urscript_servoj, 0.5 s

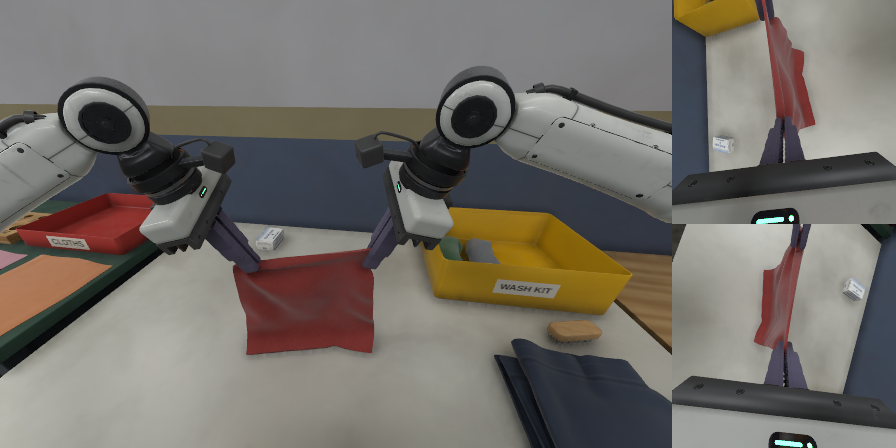R joints 102 33 -77 101 93 -86 -23, 503 -59 209, 30 28 -91, 95 1 32, 3. L joints 88 43 -59 105 89 -96 -33, 503 145 203, 30 -29 -91, -95 0 -31, 5. Torso joints 285. Base. Head 0 29. Camera 161 0 462, 88 0 -48, 0 -100 0
servoj([1.7844, 0.5764, -1.3403, 1.7570, 1.6229, -1.4984, -0.4077]) # right
rq_move(249) # right
servoj([1.5283, 0.7575, -1.0233, 1.8280, 1.5480, -1.6706, -0.5716]) # left
rq_move(246) # left
set_torso([0.285])
set_base([0.000, 0.000, 0.0000])
set_head([-0.0003, 0.4988])

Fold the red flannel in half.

servoj([1.7149, 0.4987, -1.3616, 1.5143, 1.6006, -1.4718, -0.5749]) # right
rq_move(253) # right
servoj([1.5007, 0.6624, -1.0722, 1.5932, 1.4790, -1.6388, -0.7131]) # left
rq_move(244) # left
set_base([0.000, 0.000, -0.0004])
set_head([0.0024, 0.4988])
